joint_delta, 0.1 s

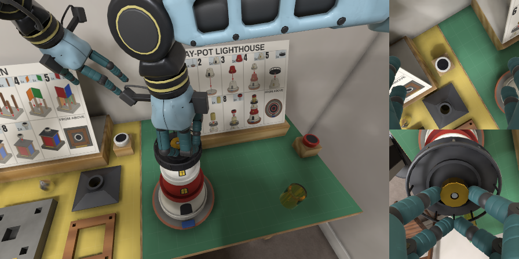R joints 136 9 -108 99 133 -86 94, 351 10 1048, -1 -14 -99, 96 -27 3, 24, tips 18 -19 131, 19 21 131, -19 7 127, -19 -7 127. L joints 93 55 -64 103 -93 94 -65, 531 227 1083, 40 -15 -91, -36 -93 0, 112, tips 18 64 131, 19 -64 131, -19 -64 131, -19 64 131. Torso joints 632. Base. Camera 132 0 1331, 67 -2 -74, -3 -100 0

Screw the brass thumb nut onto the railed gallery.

R543480445483599534820485t500511496i500482493m500497499r500502499 Lt500500500i500499500m500499500r500500500 B500500500
